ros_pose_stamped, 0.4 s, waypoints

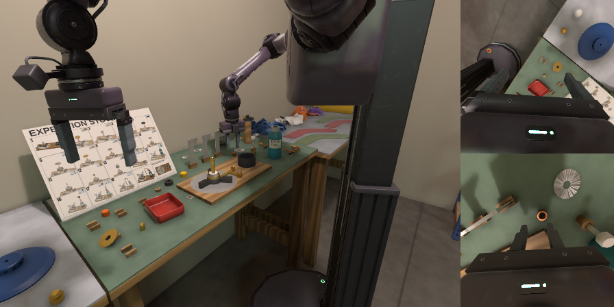R 370 -332 58, 0 0 -100, -81 -58 0, 37. L 468 366 281, 0 0 -100, 100 1 0, 110. Base. Camera 150 704 434, 20 -91 -36, -98 -21 -4
right_pose: {position: {x: 0.3698, y: -0.3324, z: 0.0578}, orientation: {x: 0.889, y: -0.457, z: 0.001, w: 0.001}}
right_gripper: {position: 0.0375}
left_pose: {position: {x: 0.4676, y: 0.3664, z: 0.2808}, orientation: {x: -0.704, y: -0.710, z: 0.001, w: 0.001}}
left_gripper: {position: 0.1100}
base: {forward: 0.0000, left: 0.0000, turn_left: 0.000}

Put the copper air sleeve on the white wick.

right_pose: {position: {x: 0.3696, y: -0.3514, z: 0.0373}, orientation: {x: 0.907, y: -0.422, z: 0.000, w: 0.001}}
left_pose: {position: {x: 0.4674, y: 0.3659, z: 0.2810}, orientation: {x: -0.704, y: -0.710, z: 0.001, w: 0.001}}
base: {forward: 0.0000, left: -0.0001, turn_left: 0.000}
